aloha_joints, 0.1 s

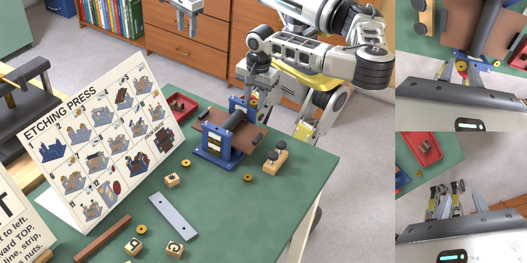R joints 132 66 -115 133 -68 89 -117, 304 -235 1042, 0 0 -100, 0 -100 0, 48. L joints 102 38 -99 123 -83 83 -81, 342 110 970, 0 0 -100, 26 -97 0, 32. Torso joints 407. Base. Camera 1111 743 1761, -48 -55 -68, -75 66 0
[1.784, 0.670, -1.736, 2.148, -1.445, 1.457, -1.421, 0.29, 2.310, 1.144, -2.015, 2.322, -1.195, 1.549, -2.033, 0.44, 0.407, 0.000, 0.000, 0.000]

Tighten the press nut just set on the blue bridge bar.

[1.800, 0.672, -1.751, 2.150, -1.436, 1.444, -0.911, 0.29, 2.311, 1.144, -2.014, 2.321, -1.193, 1.550, -2.034, 0.44, 0.406, 0.000, 0.000, 0.000]
